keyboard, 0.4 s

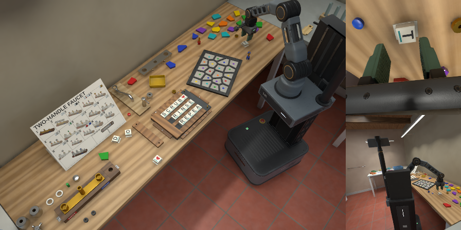R 485 1338 1583, -1 100 0, -53 0 85, 45. Base. Camera 1419, -1 82 57, 100 1 0

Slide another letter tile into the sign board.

> d7 f8 w9
